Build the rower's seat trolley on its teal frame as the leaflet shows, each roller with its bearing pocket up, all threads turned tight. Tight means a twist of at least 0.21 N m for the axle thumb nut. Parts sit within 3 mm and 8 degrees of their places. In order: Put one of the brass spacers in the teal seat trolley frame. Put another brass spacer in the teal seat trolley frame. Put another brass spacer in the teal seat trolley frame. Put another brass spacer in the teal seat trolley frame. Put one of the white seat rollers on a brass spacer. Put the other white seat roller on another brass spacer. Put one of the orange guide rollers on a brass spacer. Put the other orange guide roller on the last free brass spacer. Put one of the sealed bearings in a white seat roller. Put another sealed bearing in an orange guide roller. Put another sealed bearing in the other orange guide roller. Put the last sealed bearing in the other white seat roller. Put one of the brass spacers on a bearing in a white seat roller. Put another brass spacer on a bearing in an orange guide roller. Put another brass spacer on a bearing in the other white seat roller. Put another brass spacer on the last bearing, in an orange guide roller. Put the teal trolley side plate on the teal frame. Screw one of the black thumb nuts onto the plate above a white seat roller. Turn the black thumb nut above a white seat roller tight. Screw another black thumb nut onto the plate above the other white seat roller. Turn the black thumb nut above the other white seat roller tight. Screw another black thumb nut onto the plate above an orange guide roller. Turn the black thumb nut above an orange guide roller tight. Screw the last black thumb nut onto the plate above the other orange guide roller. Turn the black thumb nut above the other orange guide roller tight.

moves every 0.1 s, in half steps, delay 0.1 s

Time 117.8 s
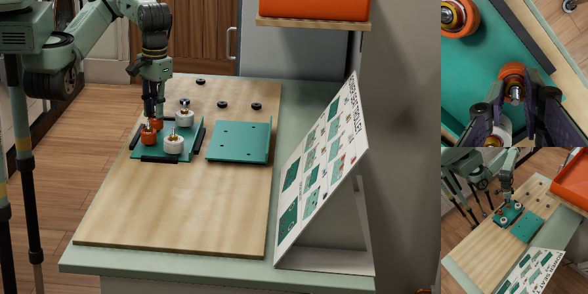C525 R458684692500600500430500572019e418632773

hold
hold
R500498500
R502476501
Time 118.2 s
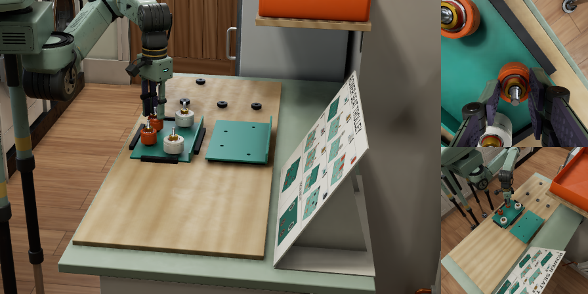C525 R458684692500600500431500572029e418632773

R504452500500500500493
R519448494500494500500
R542456488503488499500
R569476480503480499500e551476468
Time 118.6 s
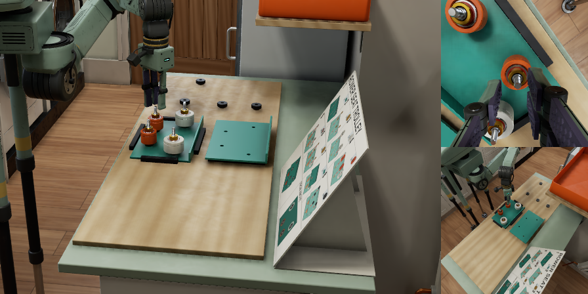C525 R463673691500600501427500569022e421627770

R590496475504474497500e576494463
R602508475504470497500e577494457
R603512473503470495500e575500456
R603514473503470495500e581516454
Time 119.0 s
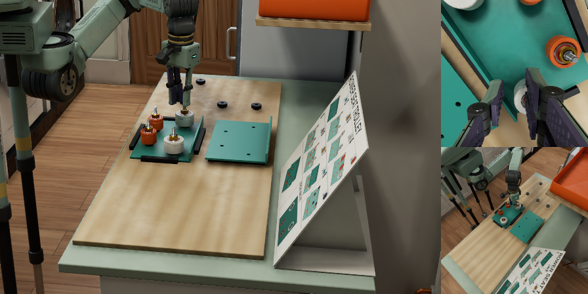C525 R481673687501600503416499554022e437626760

R604514471505470496500e576512450
R604516471505470496500
R604514471505472496500
R603512473505472496500
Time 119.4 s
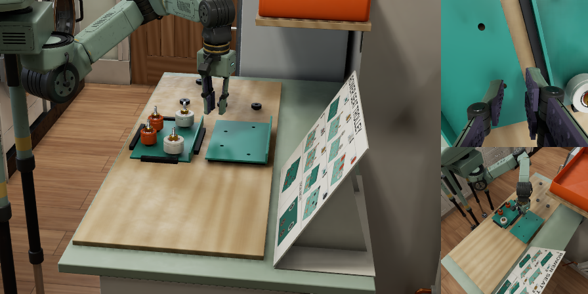C525 R503676680501600506406499535022e453627748

R603514473505470496500
R587514476505474496500
R574512480502480496500
R547510489502488496500
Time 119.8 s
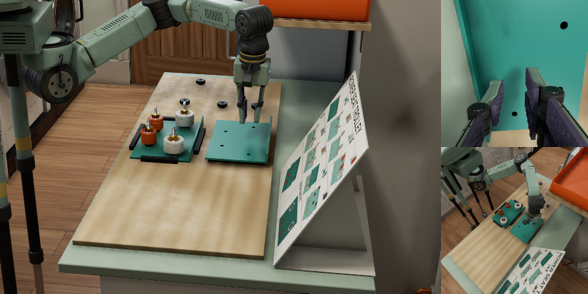C525 R523679674500600510401499515022e464628734

R519510494501494498500
R504506500
hold
R500500500
